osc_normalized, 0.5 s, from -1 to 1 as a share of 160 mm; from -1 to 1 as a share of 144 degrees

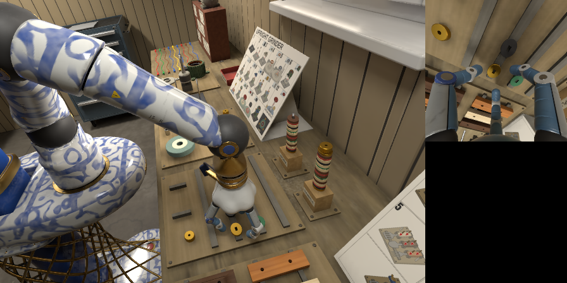R 450 -268 31, 0 1 -100, 100 0 0, 56, tips 0 -36 146, 31 18 146, -31 18 147. Base. Camera 393 -598 532, 8 79 -61, 97 -21 -14

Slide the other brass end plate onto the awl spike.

[0.001, 0.006, -0.116, 0.000, 0.000, 0.003, 0.36, 0.000, 0.032, -0.005, -0.024, -0.014, 0.001, 0.043, -0.023, 0.000, 0.000, 0.000, 0.000]
